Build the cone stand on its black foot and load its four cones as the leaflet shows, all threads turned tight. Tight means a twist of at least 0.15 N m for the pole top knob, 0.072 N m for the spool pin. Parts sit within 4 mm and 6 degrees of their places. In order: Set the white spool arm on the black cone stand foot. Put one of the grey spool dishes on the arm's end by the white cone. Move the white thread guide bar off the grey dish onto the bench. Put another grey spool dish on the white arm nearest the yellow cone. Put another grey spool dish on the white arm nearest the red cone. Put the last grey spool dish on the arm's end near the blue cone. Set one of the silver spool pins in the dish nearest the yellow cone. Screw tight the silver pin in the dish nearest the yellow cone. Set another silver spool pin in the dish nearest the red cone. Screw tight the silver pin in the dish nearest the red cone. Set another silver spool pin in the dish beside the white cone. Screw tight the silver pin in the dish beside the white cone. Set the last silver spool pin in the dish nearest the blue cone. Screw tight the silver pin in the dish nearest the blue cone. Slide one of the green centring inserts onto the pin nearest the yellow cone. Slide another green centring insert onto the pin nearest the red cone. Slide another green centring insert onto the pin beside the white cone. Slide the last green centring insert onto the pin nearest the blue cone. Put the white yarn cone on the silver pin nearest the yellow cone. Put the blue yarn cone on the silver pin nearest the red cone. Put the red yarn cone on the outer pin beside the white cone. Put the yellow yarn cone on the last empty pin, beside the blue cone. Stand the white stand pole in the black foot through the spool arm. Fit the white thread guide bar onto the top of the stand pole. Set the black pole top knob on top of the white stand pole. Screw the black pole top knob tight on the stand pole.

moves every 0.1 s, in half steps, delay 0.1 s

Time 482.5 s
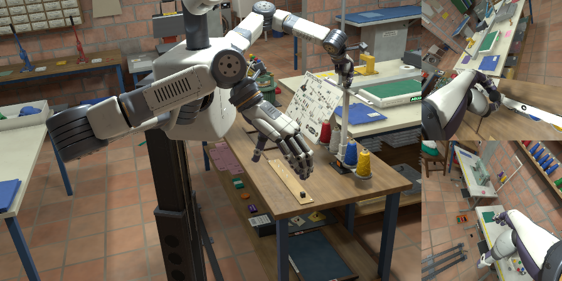C526 R525603430500600500582500443096t515488623i521606624m504606625r487607622l472604602e425575428 L629640648503600498444500417025t515474624i524434626m507435625r490460566l479461559e548569676

L500500502503508506500m500505500
L500500500503510504500t500497499i500503499m500501499
L502500500503518504500t500489498i499507499m500502499r500500499l500500498
L502500500502530502500t500488497m500503498r500500497
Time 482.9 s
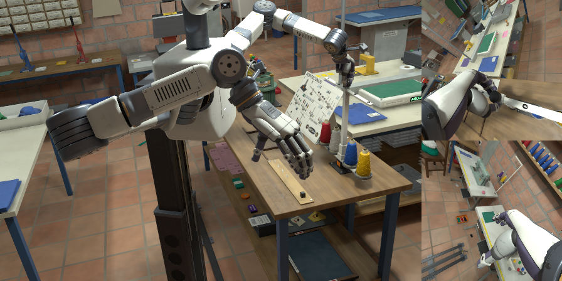C526 R525603430500600500582500443096t515488623i521606624m504606625r487607622l472604602e425575428 L629640648500600500438500422023t516475624i524436626m507437625r490460565l479461559e548569676

L500500500500556500500t500490499i499505499l501500497
L498500500500582500500t500489498i499507498m499504498r500500497
L498500500498596498500t500488497m499505498r500500497l501499498
L500500500500600498500t500486496i499508497l500500498e434660529
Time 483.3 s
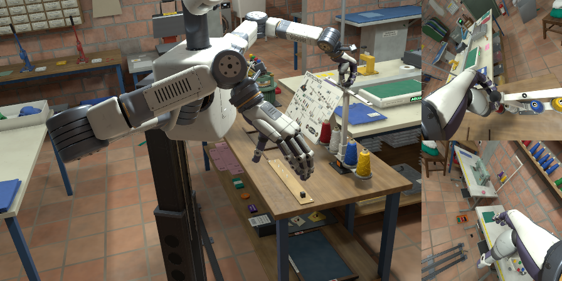C526 R525603430500600500582500443096t515488623i521606624m504606625r487607622l472604602e425575428 L629640648499600500409499459021t515473624i524436626m506438625r490460562l479460556e537587685

L500502500500602500500i499509497m500505498r500500497l500500498
L500500502502602500500t501484496m500506498l500500498
L500500498500602500500t501484495i498510497r500499497l500499498
L500500498500604500500l500499498
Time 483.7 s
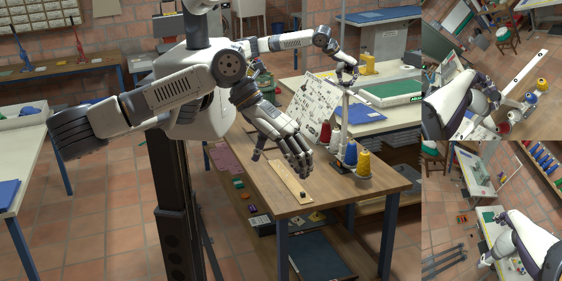C526 R525603430500600500582500443096t515488623i521606624m504606625r487607622l472604602e425575428 L629640648499600499403500525020t515472624i524436625m506438625r491460559l479460553e531604686

L500502500500602500500l500499498e526436499
L498502502500596500500r499499498
L499500504500590498500e550370485
L500500502500570498500
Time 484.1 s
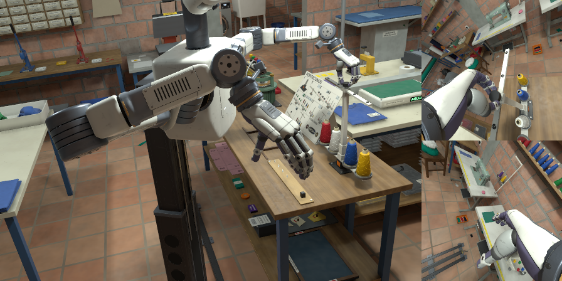C526 R525603431500600500582500443096t515488623i521606624m504606625r487607622l472604602e425575429 L629640649500600500437500578020t515472624i523436625m506438625r490458556l478459552e537587685

L501500494500544500500
Li499510497r500498499l500499499
hold
Lt500490497i499507498m500503499
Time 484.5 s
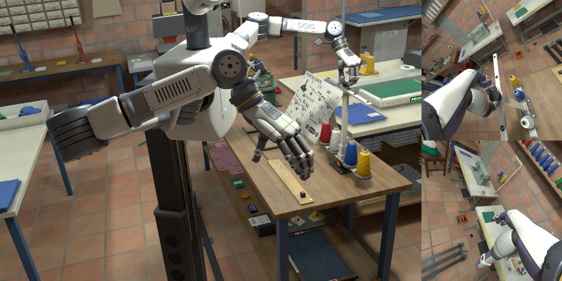C526 R525603430500600500582500443096t515488623i521606624m504606625r487607622l472604602e425575428 L629640648500600500453500589020t515472624i524436625m506438625r490457556l478458551e542580682

hold
L500500500500500500500
hold
L500500500500498500500t500493499i499505499m500502500
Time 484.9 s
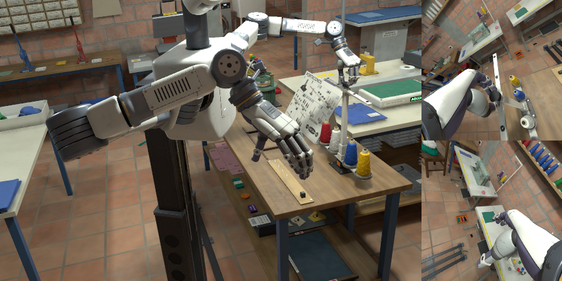C526 R525603430500600500582500443096t515488623i521606624m504606625r487607622l472604602e425575429 L629640648500600500453500588021t515473624i524436625m506438625r490457555l478458551e542580682

L500500500500496500500t500498500i500501500m500501500
L500500500500490500500t500502500i500498500m500498500
L498500500500482500500t500503500i500496500m500496500
L498500502500470500500t500504500i500495500m500495500
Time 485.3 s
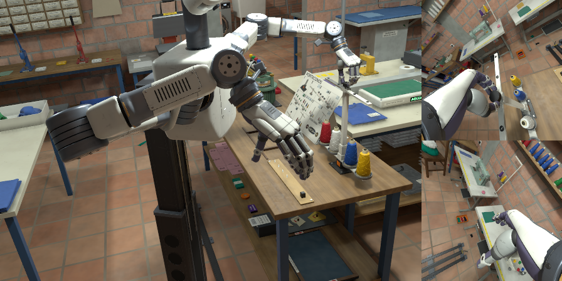C526 R525603430500600500582500443096t515488623i521606624m504606625r487607622l472604602e425575428 L629640648500600500449500586024t515475624i524435626m506437625r490457555l478458551e541580683

L498502500500448500500
L500502498500430500500t500501500
L502500498500416500500e461592509
L502498502502408500500i500498500m500498500r500501501l500500501
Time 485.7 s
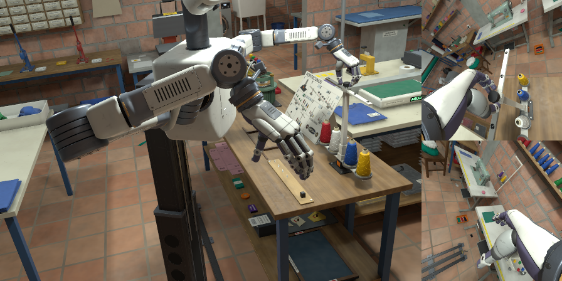C526 R525603430500600500582500443096t515488623i521606624m504606625r487607622l472604602e425575428 L629640648500600499422500563031t515478624i524430626m506432625r490457555l478458551e534595686

L500500502502402502500m500497500r500502504l500502504
L502498500500400500500i500499500l500501503
L502500500500398500500r500502506l500501504
L502500500500398500500r500500504
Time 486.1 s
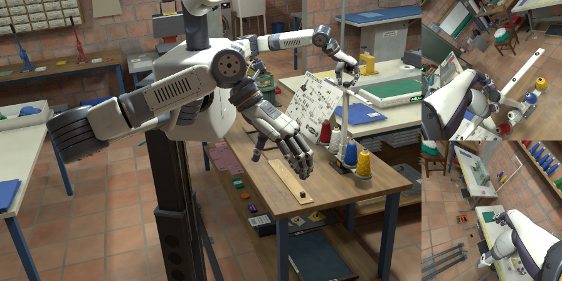C526 R525603430500600500582500443096t515488623i521606624m504606625r487607622l472604602e425576428 L629640648499600500400499495033t515477624i524429626m506430625r490459560l478459554e532599686

L500500500500394500500r500500503l501502504
L500500500500390500500r500500502e576360461
L502500500500386500500r500500502l501501503
L504500497500408500500r500500502
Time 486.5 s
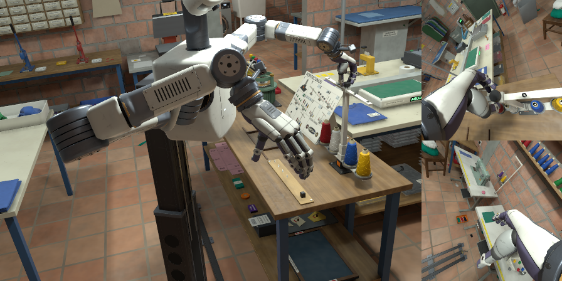C526 R525603431500600500582500443096t515488623i521606624m504606625r487607622l472604602e425575428 L629640649500600499429500430033t515477624i524429626m506429625r490459564l479461558e545575680

L502500498502448500500r500500502
L500500500500482500500l500500501
Lr500501501
hold
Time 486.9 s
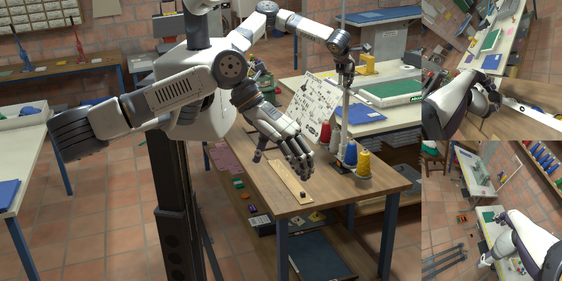C526 R525603430500600500582500443096t515488623i521606624m504606625r487607622l472604602e425575428 L629640648500600500447500415033t515477624i524429626m506429625r490459566l478461559e551569675

hold
hold
hold
L502500498
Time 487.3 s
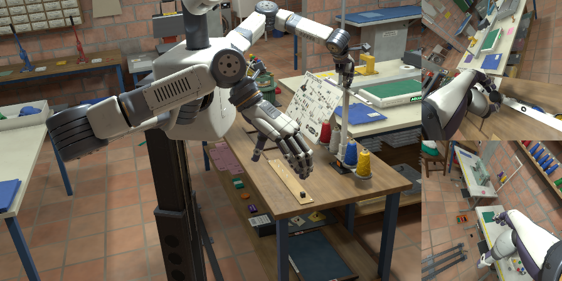C526 R525603430500600500582500443096t515488623i521606624m504606625r487607622l472604602e425575428 L629640648500600500447500415033t515477624i524429626m506429625r490460566l478461560e551569675

hold
hold
hold
hold
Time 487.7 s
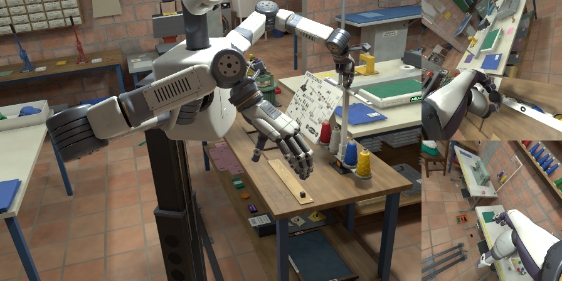C526 R525603430500600500582500443096t515488623i521606624m504606625r487607622l472604602e425575428 L629640648500600500447500415033t515477624i524429626m506429625r490460566l478461560e551569675

L500500498500504500500t500496500i500507499m501505500
L500500498500506500500
L500500500500508500500t500496500i500506500
L500500500500510500500t500496500i500504500m500505500
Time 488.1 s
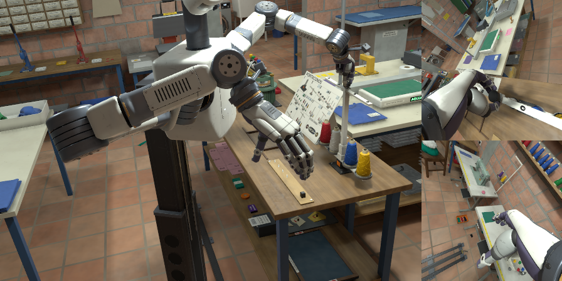C526 R525603430500600500582500443096t515488623i521606624m504606625r487607622l472604602e425575428 L629640648500600500444500417024t515474624i524435625m507434625r490460566l478461560e550569675

L500500500500510500500t500501500i500499500m500505500
L500502500500510500500t500499500i500501500m499500500
L500502500500516500500t500493498i499504499m499502499r500500499l501500499
L500500500500528500500t501486497i499507499m499503498r500500497l501500497
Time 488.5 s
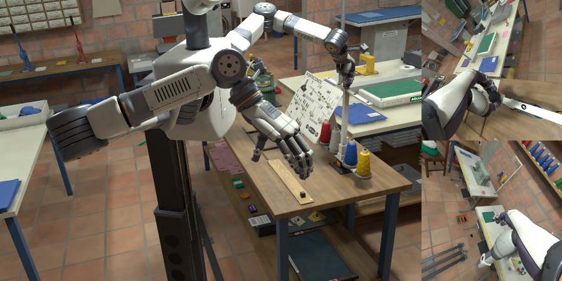C526 R525603430500600500582500443096t515488623i521606624m504606625r487607622l472604602e425575428 L629640648500600500438500422023t515474624i524435626m506435625r490460566l479461559e548571677

L498500500500558500500t500489497i499506498
L498500502500586500500t500489497i499507498m500504498r500500497
L498500502498602500500t500489497m500505498r500500497l501500497
L500500502498604500500t500487497i499508498m500506498e438628526
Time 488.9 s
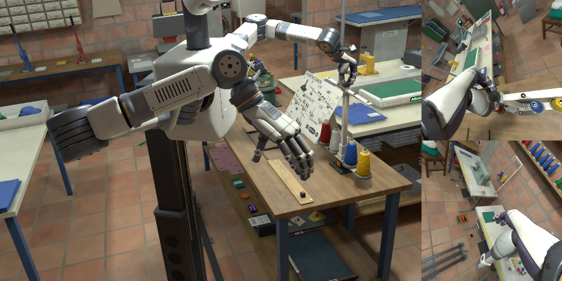C526 R525603430500600500582500443096t515488623i521606624m504606625r487607622l472604602e425575428 L629640648499600500408499461021t515472624i524436625m506436625r490460562l479461556e537588685

L500500500500604500500t500485496i499509498r500500497
L500500500502604498500r500500497l500500498
L500500498502604498500t500483495i498510497m500507497
L500500500500602498500r500499498l500499498
